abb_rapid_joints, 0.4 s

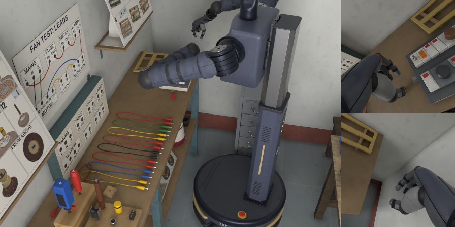R joints 100 92 -118 114 58 -43 41, 464 -447 912, 1 0 -100, 100 -7 1, 12, tips 15 28 125, 15 66 125, 6 44 74, -10 40 66, -21 39 60. L joints 69 17 -96 122 34 -106 113, 406 6 881, -2 -1 -100, -98 -22 2, 17, tips 15 -25 124, 15 -69 125, 6 -44 74, -10 -40 66, -21 -39 60. Torso joints 702. Base. Camera -339 1420 1947, 37 -69 -63, -89 -45 -3
T_ROB_R: MoveAbsJ [100.0,92.1,-117.7,114.4,57.8,-42.6,40.9], vmax, fine, tool0;
T_ROB_R: g_MoveTo 12.0;
T_ROB_R: Set_thumb [15.3,27.7,124.5];
T_ROB_R: Set_index [15.1,65.8,125.2];
T_ROB_R: Set_middle [6.1,43.6,74.1];
T_ROB_R: Set_ring [-10.0,40.2,65.7];
T_ROB_R: Set_little [-21.3,39.2,59.7];
T_ROB_L: MoveAbsJ [69.0,17.2,-96.3,121.6,33.5,-105.8,113.4], vmax, fine, tool0;
T_ROB_L: g_MoveTo 17.0;
T_ROB_L: Set_thumb [15.2,-24.5,124.1];
T_ROB_L: Set_index [15.3,-69.2,125.0];
T_ROB_L: Set_middle [6.4,-43.7,74.0];
T_ROB_L: Set_ring [-9.8,-39.6,65.8];
T_ROB_L: Set_little [-21.1,-39.3,59.8];
Set_torso [702.4];
Set_base [0.0,0.0,0.0];

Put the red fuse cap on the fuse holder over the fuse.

T_ROB_R: MoveAbsJ [99.9,92.1,-117.7,114.3,57.8,-42.6,40.9], vmax, fine, tool0;
T_ROB_R: Set_thumb [15.2,27.8,124.5];
T_ROB_R: Set_index [14.7,65.7,125.0];
T_ROB_R: Set_middle [6.1,43.4,74.7];
T_ROB_R: Set_little [-21.5,39.3,59.5];
T_ROB_L: MoveAbsJ [66.2,23.2,-101.8,125.7,26.9,-103.5,115.1], vmax, fine, tool0;
T_ROB_L: g_MoveTo 17.7;
T_ROB_L: Set_thumb [15.3,-24.0,124.1];
T_ROB_L: Set_index [15.1,-69.7,125.1];
T_ROB_L: Set_middle [6.3,-43.9,74.0];
T_ROB_L: Set_ring [-10.0,-40.5,65.5];
T_ROB_L: Set_little [-20.9,-39.3,60.2];
